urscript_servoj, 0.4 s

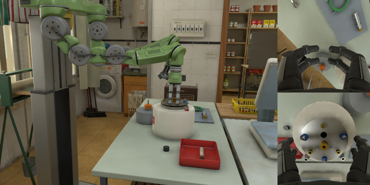R joints -26 42 37 21 44 -125 -33, 614 62 184, -1 0 -100, -21 98 0, 126, tips 19 -86 139, 18 86 140, -18 86 139, -18 -86 139. L joints 23 0 88 25 121 147 -106, 511 383 231, 0 0 -100, 92 -39 0, 23, tips 18 19 130, 18 -19 131, -18 -18 130, -18 19 131. Torso joints 755. Base. Camera 911 -1204 503, -36 91 -21, 93 37 1
servoj([-0.4530, 0.7327, 0.6503, 0.3618, 0.7623, -2.1765, -0.5678]) # right
rq_move(0) # right
set_thumb([0.019, -0.086, 0.139]) # right
set_index([0.018, 0.086, 0.140]) # right
set_middle([-0.018, 0.086, 0.139]) # right
set_ring([-0.018, -0.086, 0.139]) # right
servoj([0.4079, -0.0019, 1.5311, 0.4305, 2.1114, 2.5607, -1.8440]) # left
rq_move(209) # left
set_thumb([0.018, 0.019, 0.130]) # left
set_index([0.018, -0.019, 0.131]) # left
set_middle([-0.018, -0.018, 0.130]) # left
set_ring([-0.018, 0.019, 0.131]) # left
set_torso([0.755])
set_base([0.000, 0.000, 0.0000])

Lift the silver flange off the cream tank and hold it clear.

servoj([-0.4530, 0.7260, 0.6318, 0.3723, 0.7465, -2.1503, -0.5832]) # right
set_index([0.018, 0.086, 0.139]) # right
servoj([0.4079, -0.0021, 1.5299, 0.4308, 2.1122, 2.5598, -1.8439]) # left
rq_move(208) # left
set_middle([-0.018, -0.019, 0.130]) # left
set_ring([-0.018, 0.019, 0.130]) # left
